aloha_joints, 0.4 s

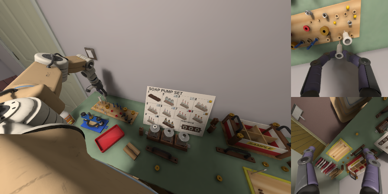R joints 157 46 -123 128 -79 44 104, 282 -313 356, 0 0 -100, 50 87 0, 126, tips 0 -74 146, 0 74 147. L joints 97 71 -123 48 -58 22 -9, 359 690 100, 19 2 -98, -11 99 0, 11, tips 0 14 146, 0 -14 146. Torso joints 464. Base. Head 38 42. Camera 90 53 621, 59 45 -67, 61 -79 0
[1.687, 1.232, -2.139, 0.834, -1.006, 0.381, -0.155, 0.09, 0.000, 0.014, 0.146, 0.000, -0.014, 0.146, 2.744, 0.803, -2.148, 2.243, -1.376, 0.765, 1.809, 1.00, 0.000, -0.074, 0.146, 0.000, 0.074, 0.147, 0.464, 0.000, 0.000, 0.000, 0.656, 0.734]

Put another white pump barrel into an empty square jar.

[1.919, 1.368, -2.049, 1.242, -1.233, 0.145, -0.146, 0.00, 0.000, 0.006, 0.142, 0.000, -0.001, 0.141, 2.744, 0.804, -2.148, 2.242, -1.376, 0.765, 1.808, 1.00, 0.000, -0.074, 0.146, 0.000, 0.074, 0.147, 0.464, 0.000, 0.000, 0.000, 0.656, 0.734]
